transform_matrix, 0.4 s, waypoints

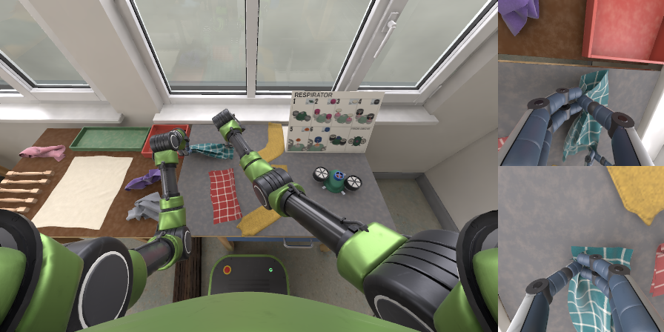R 702 103 797, 0 0 -100, -100 -5 0, 0, tips 0 -7 145, 12 3 146, -12 5 147. L 639 302 828, 25 0 -97, 97 -1 25, 0, tips 0 4 144, 12 -8 146, -12 -5 146. Base. Head 0 57. Camera 104 2 1518, 54 0 -84, 0 -100 0
right matrix: 0.054 -0.999 -0.004 0.702 -0.999 -0.054 -0.002 0.103 0.002 0.005 -1.000 0.797; gripper: 0.000; thumb: 0.000 -0.007 0.145; index: 0.012 0.003 0.146; middle: -0.012 0.005 0.147
left matrix: 0.006 0.967 0.255 0.639 1.000 -0.006 -0.004 0.302 -0.002 0.255 -0.967 0.828; gripper: 0.000; thumb: 0.000 0.004 0.144; index: 0.012 -0.008 0.146; middle: -0.012 -0.005 0.146
base: 0.000 0.000 0.000
head: 0.002 0.999

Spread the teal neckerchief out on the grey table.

right matrix: 0.043 -0.999 -0.005 0.700 -0.999 -0.043 -0.005 0.103 0.004 0.005 -1.000 0.801; thumb: 0.000 0.015 0.133; index: 0.012 -0.013 0.139; middle: -0.012 -0.012 0.139
left matrix: 0.006 0.967 0.254 0.639 1.000 -0.005 -0.004 0.303 -0.002 0.255 -0.967 0.828; thumb: 0.000 -0.016 0.133; index: 0.012 0.009 0.138; middle: -0.012 0.011 0.138
